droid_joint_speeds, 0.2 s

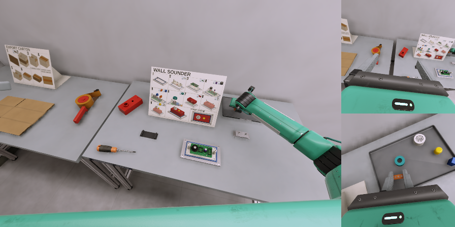R joints 43 48 -53 84 -153 66 65, 719 -451 52, 54 -30 -79, -49 -87 0, 27. L joints 11 55 45 133 -98 95 7, 443 456 473, 83 -25 -50, -30 -95 -2, 110. Torso joints 745. Base. Head -2 49. Camera 134 -2 683, 66 -3 -75, -4 -100 0

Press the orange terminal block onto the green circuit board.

[-0.12, 0.45, 0.04, 0.67, 0.37, -0.17, -0.41, 1.00, 0.00, 0.00, -0.01, -0.01, 0.00, 0.00, 0.00, 0.00, 0.000, 0.000, 0.000, 0.00, 0.00, 0.00]
